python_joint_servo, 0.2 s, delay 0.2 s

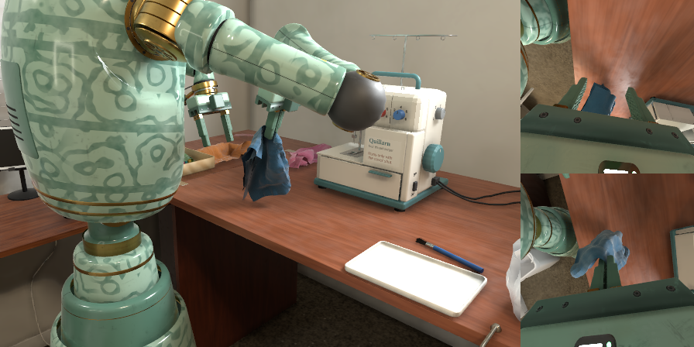R joints 64 48 -60 132 116 -108 12, 354 -126 199, -4 32 -95, 99 17 1, 2. L joints 75 40 -88 137 90 -89 42, 318 59 152, 6 -34 -94, 99 17 0, 70. Torso joints 317. Base. Camera -243 -908 416, 56 77 -31, 81 -59 0
right.servo_j([1.115, 0.831, -1.053, 2.296, 2.033, -1.891, 0.204])
right.gripper.move(0.002)
left.servo_j([1.307, 0.695, -1.530, 2.387, 1.564, -1.555, 0.739])
left.gripper.move(0.070)
torso.move(0.317)
base.move(0.000, 0.000, 0.000)

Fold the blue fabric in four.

right.servo_j([1.150, 0.798, -1.090, 2.290, 2.040, -1.920, 0.256])
right.gripper.move(0.004)
left.servo_j([1.308, 0.723, -1.530, 2.397, 1.572, -1.553, 0.722])
